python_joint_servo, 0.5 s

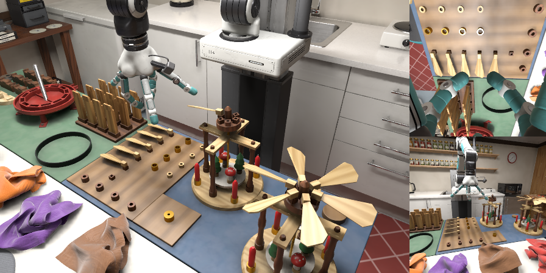R joints -4 24 96 0 63 59, 614 41 1095, -7 -1 -100, 57 -82 -4, 158, tips 0 -124 123, 112 -36 129, 12 16 147, -72 99 125, -19 -6 146. Torso joints 753. Base. Camera 1142 616 1509, -66 -49 -57, -58 81 -2
arm.servo_j([-0.075, 0.418, 1.681, -0.001, 1.095, 1.033])
arm.gripper.move(0.158)
arm.move_thumb(0.000, -0.124, 0.123)
arm.move_index(0.112, -0.036, 0.129)
arm.move_middle(0.012, 0.016, 0.147)
arm.move_ring(-0.072, 0.099, 0.125)
arm.move_little(-0.019, -0.006, 0.146)
torso.move(0.753)
base.move(0.000, 0.000, 0.000)

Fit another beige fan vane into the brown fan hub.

arm.servo_j([0.038, 0.586, 1.665, -0.004, 0.903, 0.915])
arm.move_thumb(0.000, -0.125, 0.123)
arm.move_index(0.112, -0.036, 0.130)
arm.move_ring(-0.073, 0.099, 0.125)
